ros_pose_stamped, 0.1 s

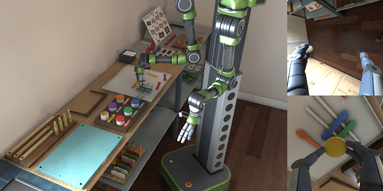R 303 -413 77, 4 2 -100, 5 100 2, 49, tips 0 -33 145, 12 34 147, -12 33 146. L 385 358 166, 50 24 -83, -69 -46 -55, 126, tips 0 75 145, 12 -74 147, -12 -74 147. Base. Camera 1135 1395 1305, -36 -75 -56, -90 43 0
right_pose: {position: {x: 0.3034, y: -0.4134, z: 0.0768}, orientation: {x: 0.024, y: 0.999, z: 0.010, w: 0.022}}
right_gripper: {position: 0.0494}
right_thumb: {thumb_x: 0.0000, thumb_y: -0.0332, thumb_z: 0.1446}
right_index: {index_x: 0.0115, index_y: 0.0336, index_z: 0.1465}
right_middle: {middle_x: -0.0115, middle_y: 0.0330, middle_z: 0.1464}
left_pose: {position: {x: 0.3851, y: 0.3578, z: 0.1658}, orientation: {x: -0.838, y: 0.461, z: -0.171, w: 0.236}}
left_gripper: {position: 0.1261}
left_thumb: {thumb_x: 0.0000, thumb_y: 0.0752, thumb_z: 0.1454}
left_index: {index_x: 0.0115, index_y: -0.0741, index_z: 0.1465}
left_middle: {middle_x: -0.0115, middle_y: -0.0741, middle_z: 0.1465}
base: {forward: 0.0000, left: 0.0000, turn_left: 0.000}

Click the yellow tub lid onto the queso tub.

right_pose: {position: {x: 0.3711, y: -0.3688, z: 0.0854}, orientation: {x: -0.116, y: 0.993, z: 0.010, w: 0.037}}
right_gripper: {position: 0.0346}
right_thumb: {thumb_x: 0.0000, thumb_y: -0.0097, thumb_z: 0.1380}
right_index: {index_x: 0.0115, index_y: 0.0137, index_z: 0.1416}
right_middle: {middle_x: -0.0115, middle_y: 0.0132, middle_z: 0.1414}
left_pose: {position: {x: 0.3852, y: 0.3577, z: 0.1658}, orientation: {x: -0.838, y: 0.461, z: -0.171, w: 0.236}}
base: {forward: 0.0000, left: -0.0001, turn_left: 0.001}
